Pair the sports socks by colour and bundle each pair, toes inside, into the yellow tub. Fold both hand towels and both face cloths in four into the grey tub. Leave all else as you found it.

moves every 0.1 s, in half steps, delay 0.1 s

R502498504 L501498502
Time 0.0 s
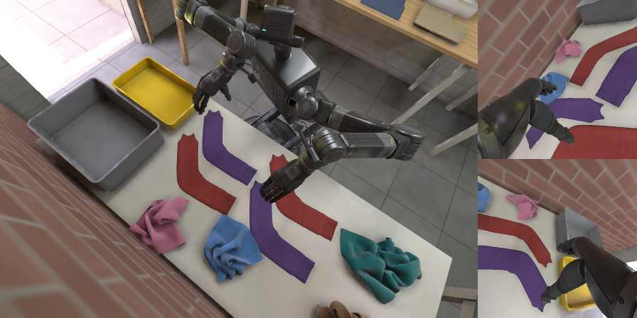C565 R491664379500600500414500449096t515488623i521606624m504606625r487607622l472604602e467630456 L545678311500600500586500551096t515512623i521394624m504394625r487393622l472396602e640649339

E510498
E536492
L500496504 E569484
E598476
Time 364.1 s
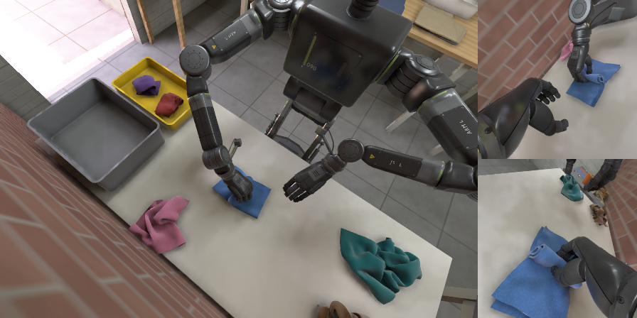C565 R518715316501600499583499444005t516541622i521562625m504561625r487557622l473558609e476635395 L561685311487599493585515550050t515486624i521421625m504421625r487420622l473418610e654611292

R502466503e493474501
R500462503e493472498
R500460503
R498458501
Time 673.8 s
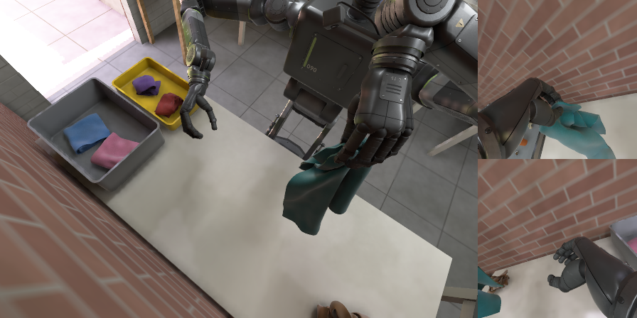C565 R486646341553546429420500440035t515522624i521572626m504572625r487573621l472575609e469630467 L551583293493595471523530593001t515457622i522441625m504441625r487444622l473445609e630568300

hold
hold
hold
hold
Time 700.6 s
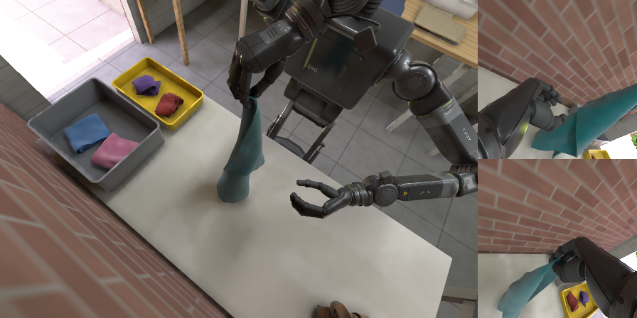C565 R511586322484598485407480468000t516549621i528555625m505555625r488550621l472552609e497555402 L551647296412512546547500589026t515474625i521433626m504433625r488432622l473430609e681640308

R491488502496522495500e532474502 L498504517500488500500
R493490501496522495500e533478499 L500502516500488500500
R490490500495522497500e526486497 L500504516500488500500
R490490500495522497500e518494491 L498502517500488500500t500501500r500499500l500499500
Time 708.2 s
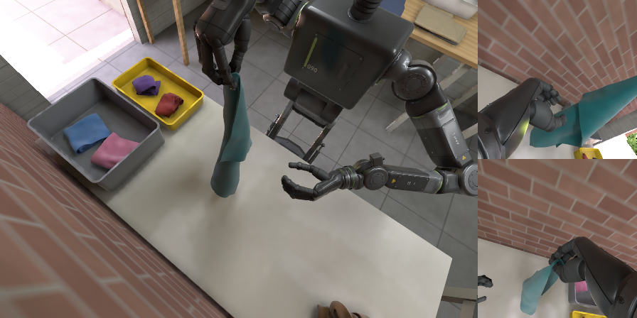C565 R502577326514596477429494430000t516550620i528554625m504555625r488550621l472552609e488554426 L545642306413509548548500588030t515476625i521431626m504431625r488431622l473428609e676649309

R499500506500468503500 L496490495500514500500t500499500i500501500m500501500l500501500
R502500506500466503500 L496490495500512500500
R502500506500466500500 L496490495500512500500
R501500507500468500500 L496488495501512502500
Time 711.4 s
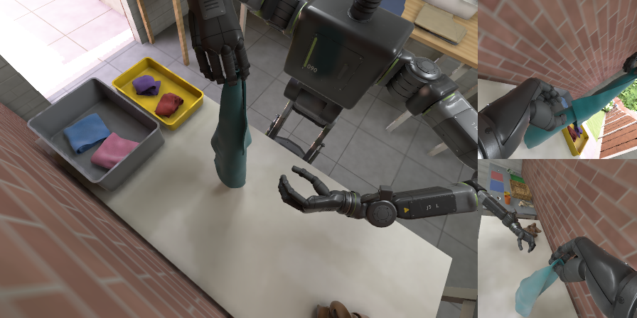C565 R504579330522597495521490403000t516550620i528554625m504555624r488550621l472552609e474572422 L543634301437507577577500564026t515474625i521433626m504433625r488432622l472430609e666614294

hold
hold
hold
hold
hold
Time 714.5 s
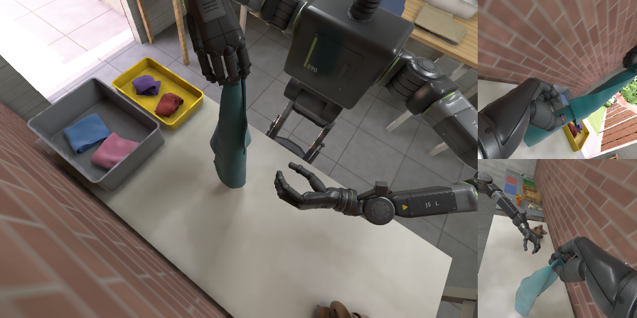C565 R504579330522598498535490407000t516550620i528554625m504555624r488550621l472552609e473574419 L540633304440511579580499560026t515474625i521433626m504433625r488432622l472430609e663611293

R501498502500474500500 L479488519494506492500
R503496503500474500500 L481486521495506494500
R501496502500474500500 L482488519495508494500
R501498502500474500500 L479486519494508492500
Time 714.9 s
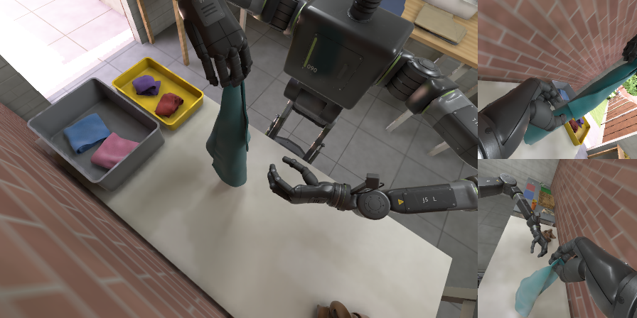C565 R504579330522598502551490415000t516550620i528554625m504555624r488550621l472552609e474576414 L536631307445517582583497556026t515474625i521433626m504433625r488432622l472430609e658606291

R500500503500474500500e508500475 L478488518494508492500
R501498502500474500500 L479488519494506492500
R501496502500474500500 L482488519494506492500
R503498503500474500500 L482486519492508493500e466462502
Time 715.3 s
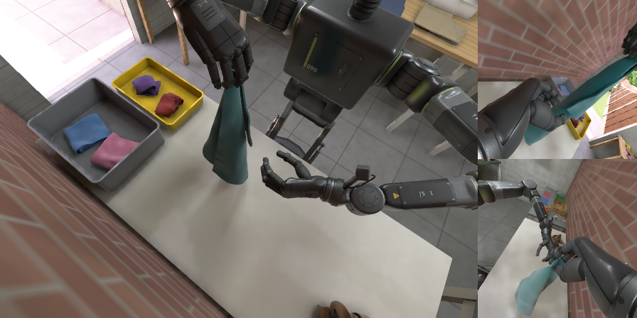C565 R504579330521598506567490426000t516550620i528554625m504555624r488550621l472552609e476576408 L531629311451523584585494552026t515474625i521433626m504433625r488432622l472430609e652599290

R503498503500474500500 L481486518493508495500e464460503
R501498502500474500500 L479488519495508494500
R501498502500476500500 L481488518495506494500
R501498502500484500500 L487492513495504497500
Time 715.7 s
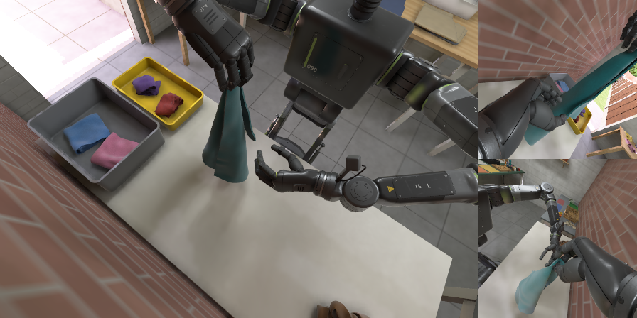C565 R504579330520598510579490440000t516550620i528554625m504555624r488550621l472552609e478577402 L527627314457529585588492547026t515474625i521433626m504433625r488432622l472430609e645591291

hold
hold
hold
hold
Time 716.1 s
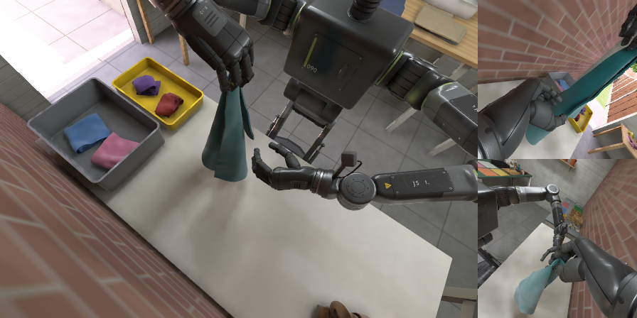C565 R504579330519598511582490444000t516550620i528554625m504555624r488550621l472552609e480577399 L526626315458531585588492546026t515474625i521433626m504433625r488432622l472430609e642589291

hold
hold
hold
hold
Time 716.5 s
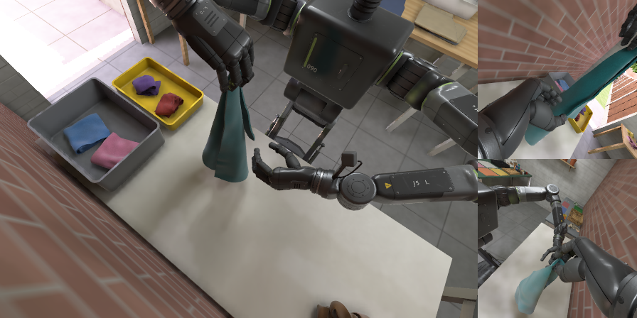C565 R504579330519598511582490443000t516550620i528554625m504555624r488550621l472552609e480577399 L526626315458531585588492546026t515474625i521433626m504433625r488432622l472430609e642589291

R501498504
hold
hold
hold
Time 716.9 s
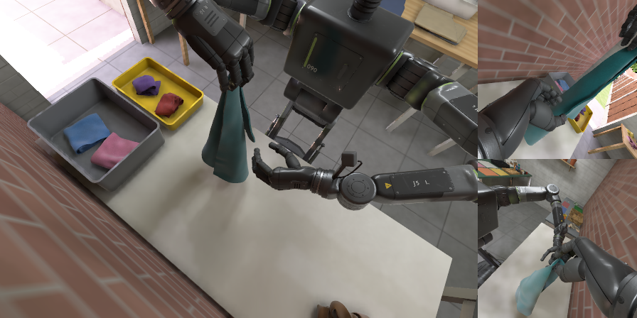C565 R504579330519598511582490443000t516550620i528554625m504555624r488550621l472552609e480577399 L526626315458531585588492546026t515474625i521433626m504433625r488432622l472430609e642589291

hold
L501498502
hold
hold
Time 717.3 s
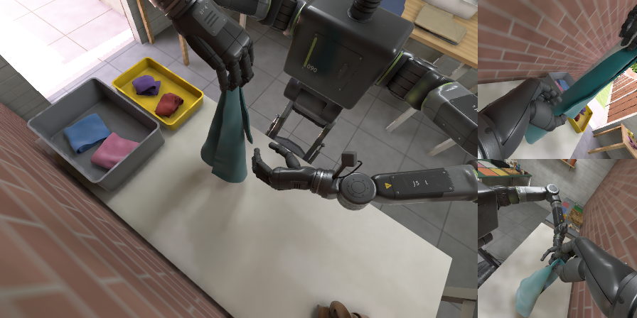C565 R504579330519598511582490443000t516550620i528554625m504555624r488550621l472552609e480577399 L526626315458531585588492546026t515474625i521433626m504433625r488432622l472430609e642589291

hold
hold
hold
hold
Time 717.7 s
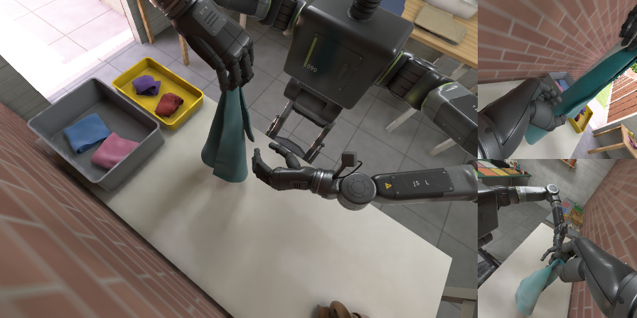C565 R504579330519598511582490443000t516550620i528554625m504555624r488550621l472552609e480577399 L526626315458531585588492546026t515474625i521433626m504433625r488432622l472430609e642589291

hold
hold
hold
hold
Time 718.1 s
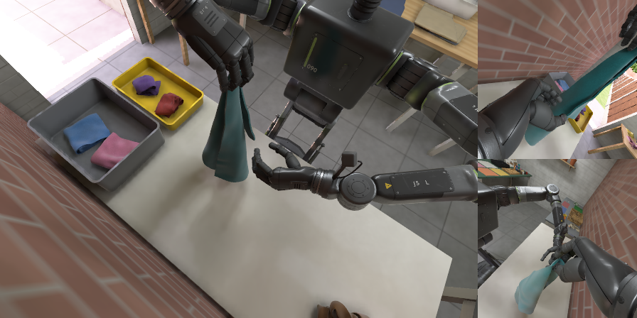C565 R504579330519598511582490443000t516550620i528554625m504555624r488550621l472552609e480577399 L526626315458531585588492546026t515474625i521433626m504433625r488432622l472430609e642589291

hold
hold
hold
hold
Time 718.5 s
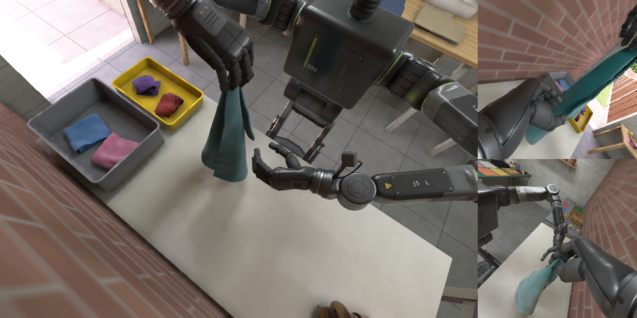C565 R504579330519598511582490443000t516550620i528554625m504555624r488550621l472552609e480577399 L526626315458531585588492546026t515474625i521433626m504433625r488432622l472430609e642589291

hold
hold
hold
hold
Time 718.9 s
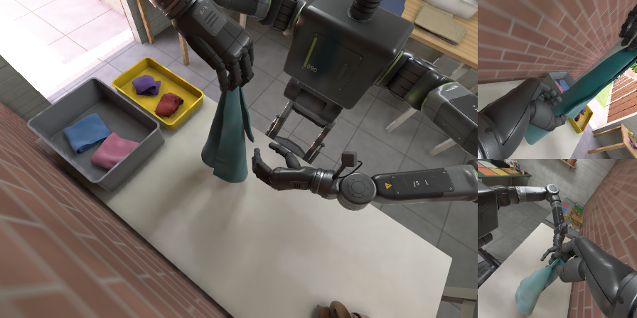C565 R504579330519598511582490443000t516550620i528554625m504555624r488550621l472552609e480577399 L526626315458531585588492546026t515474625i521433626m504433625r488432622l472430609e642589291

hold
hold
hold
hold
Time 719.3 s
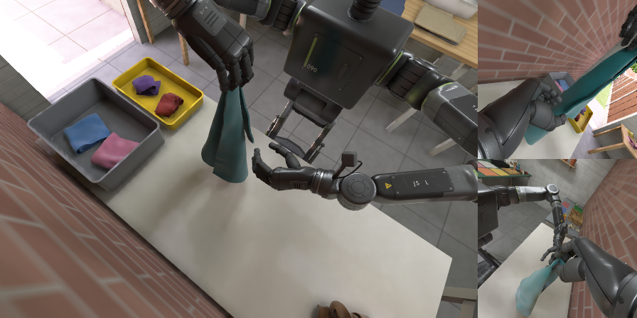C565 R504579330519598511582490443000t516550620i528554625m504555624r488550621l472552609e480577399 L526626315458531585588492546026t515474625i521433626m504433625r488432622l472430609e642589291

hold
hold
hold
hold
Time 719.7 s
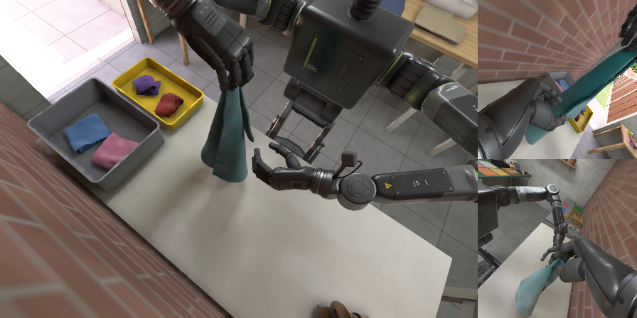C565 R504579330519598511582490443000t516550620i528554625m504555624r488550621l472552609e480577399 L526626315458531585588492546026t515474625i521433626m504433625r488432622l472430609e642589291

hold
hold
hold
hold
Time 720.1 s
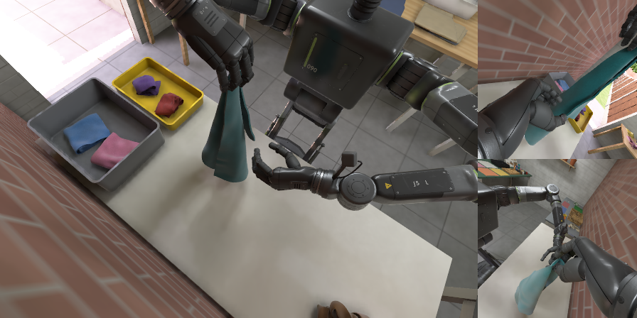C565 R504579330519598511582490443000t516550620i528554625m504555624r488550621l472552609e480577399 L526626315458531585588492546026t515474625i521433626m504433625r488432622l472430609e642589291

hold
hold
hold
hold
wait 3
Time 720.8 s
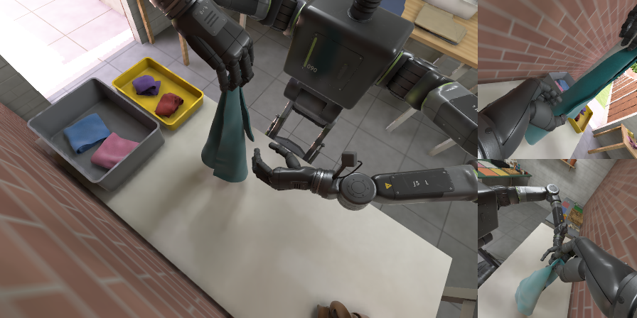C565 R504579330519598511582490443000t516550620i528554625m504555624r488550621l472552609e480577399 L526626315458531585588492546026t515474625i521433626m504433625r488432622l472430609e642589291

hold
hold
hold
hold
hold
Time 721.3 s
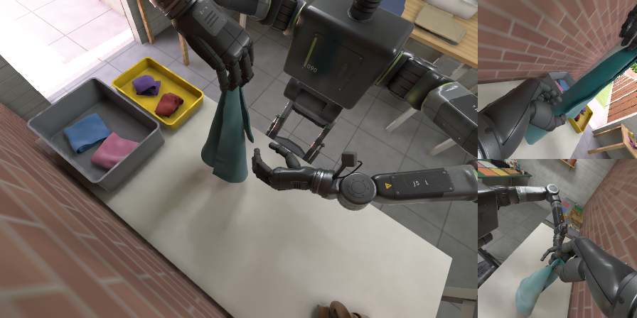C565 R504579330519598511582490443000t516550620i528554625m504555624r488550621l472552609e480577399 L526626315458531585588492546026t515474625i521433626m504433625r488432622l472430609e642589291

L491504520
L480512539
L475516548e469504497
L478516546
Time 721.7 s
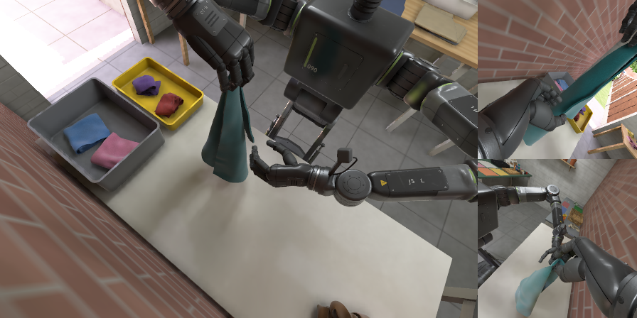C565 R504579330519598511582490443000t516550620i528554625m504555624r488550621l472552609e480577399 L524628318458531585588492546026t515474625i521433626m504433625r488432622l472430609e640590290

L480514542
L483512537
L485510530
L489506524
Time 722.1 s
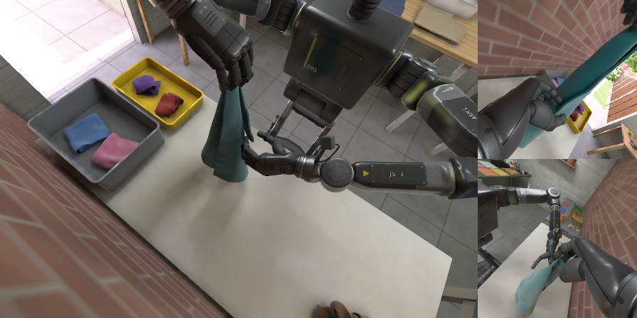C565 R504579330519598511582490443000t516550620i528554625m504555624r488550621l472552609e480577399 L519631327458531585588492546026t515474625i521433626m504433625r488432622l472430609e635592290

L492506519
L496502514e490498500
L498500507
hold
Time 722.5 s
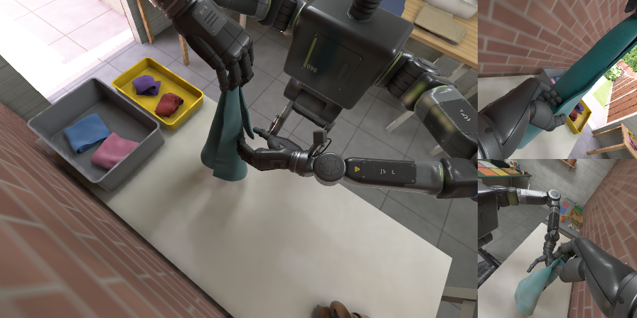C565 R504579330519598511582490443000t516550620i528554625m504555624r488550621l472552609e480577399 L517633330458531585588492546026t515474625i521433626m504433625r488432622l472430609e632593289

hold
Lt500496500i500503500m500503500r500503500l500503500
Lt500495499i500503499m500501500r500507500l500507500
Lt501487497i500507498m500503499r500507500l500507500
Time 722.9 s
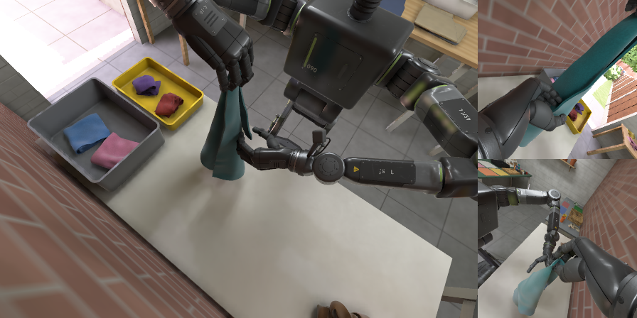C565 R504579330519598511582490443000t516550620i528554625m504555624r488550621l472552609e480577399 L517633330458531585588492546025t515473625i521433626m504433625r488432622l472430609e632593289

Lt500497500i500502500m500501500r500503500l500503500
Lt501491497i500505499m500503499r500503500l500503500
Lt502482493i500510497m501506498
Lt503472487i499516494m501509497r500503500l500503500
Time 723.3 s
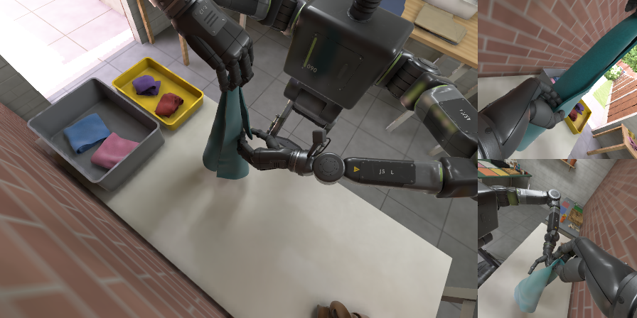C565 R504579330519598511582490443000t516550620i528554625m504555624r488550621l472552609e480577399 L517633330458531585588492546013t516465623i521439625m504436625r488439622l472437609e632593289

Lt502480491i499511496
Lt502482491i499513496m500504499r500502500l500502500
Lt503480490i500515495m500504499r500503500l500503500
Lt503480490i500517494m500504499
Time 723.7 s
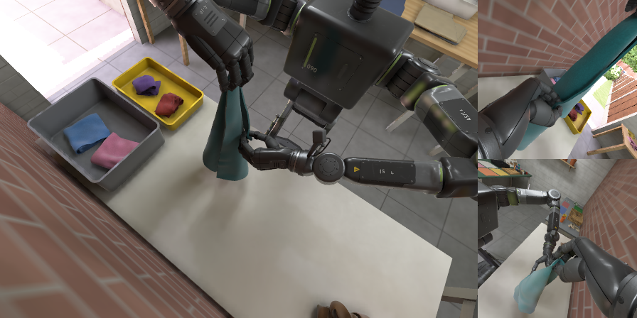C565 R504579330519598511582490443000t516550620i528554625m504555624r488550621l472552609e480577399 L517633330458531585588492546000t516455620i520441624m505443622r488442622l472440609e632593289

Lt503479489m500505499r500503500l500503500
Lt503479489i499517493
Li498518493m500505499r500502500l500502500
Lt503478489m500506498r500502500l500502500
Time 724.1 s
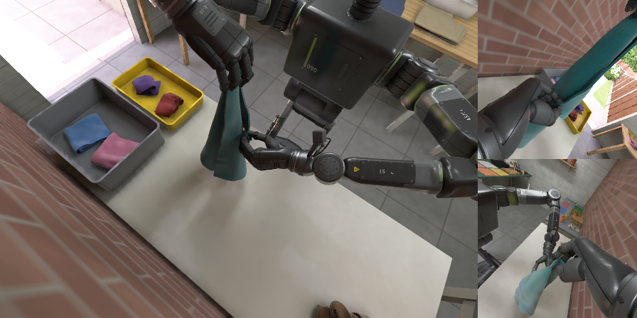C565 R504579330519598511582490443000t516550620i528554625m504555624r488550621l472552609e480577399 L517633330458531585588492546000t516454620i522442625m504445623r488445622l472443609e632593289

Li499519493
Lt504477488m500506498r500502500l500502500
Li499520492
Lt502476487m501507497r500502500l500502500
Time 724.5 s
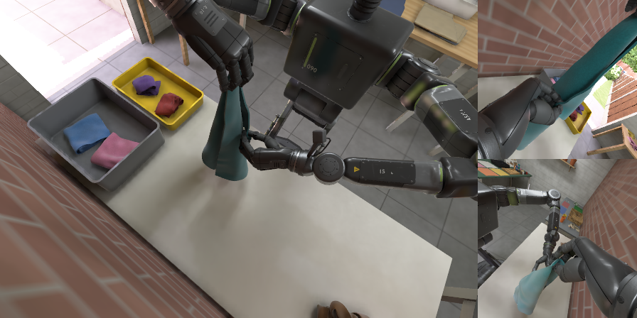C565 R504579330519598511582490443000t516550620i528554625m504555624r488550621l472552609e480577399 L517633330458531585588492546000t518453621i524443626m504446624r488447622l472445609e632593289

Li497520491
Li500521491
Ll500501500
Lm500507497r500501500
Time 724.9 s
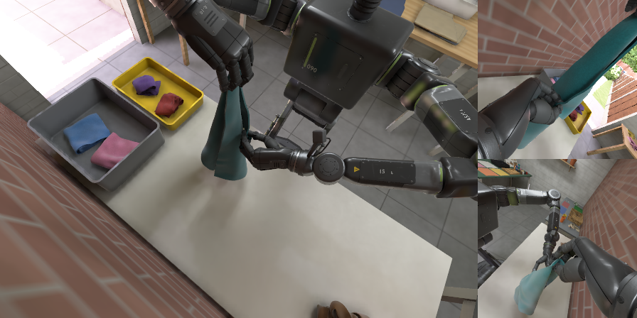C565 R504579330519598511582490443000t516550620i528554625m504555624r488550621l472552609e480577399 L517633330458531585588492546000t517453621i523442626m505446624r488449622l472447609e632593289

L503498503
L504498502
hold
hold
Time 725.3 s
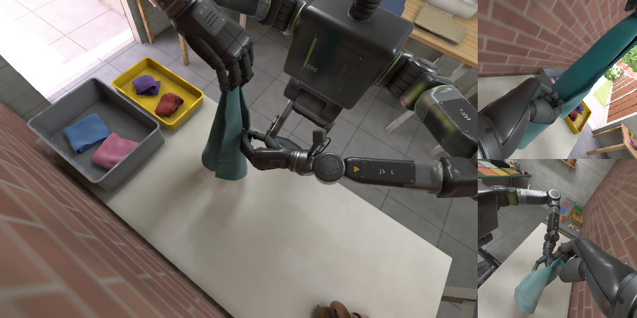C565 R504579330519598511582490443000t516550620i528554625m504555624r488550621l472552609e480577399 L517633330458531585588492546000t518453621i524443626m504447624r488450622l472448609e632593289

hold
hold
hold
hold
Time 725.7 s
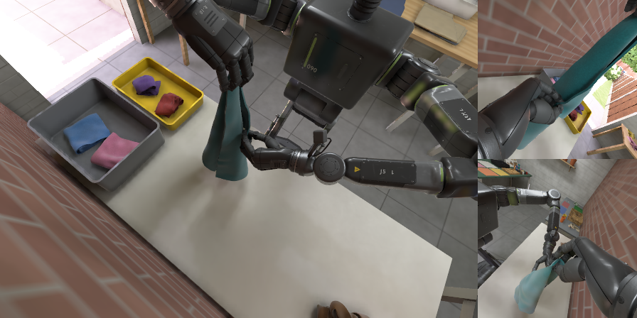C565 R504579330519598511582490443000t516550620i528554625m504555624r488550621l472552609e480577399 L517633330458531585588492546000t518453621i524443626m504447624r488450622l472448609e632593289

hold
hold
hold
hold
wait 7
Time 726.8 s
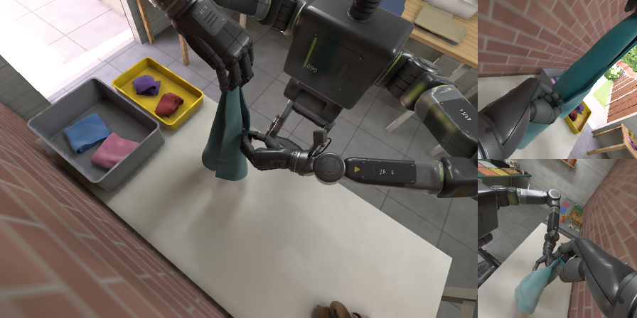C565 R504579330519598511582490443000t516550620i528554625m504555624r488550621l472552609e480577399 L517633330458531585588492546000t518453621i524443626m504447624r488450622l472448609e632593289

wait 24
Le495488504
Le492478506
Le489472509
Le488470510
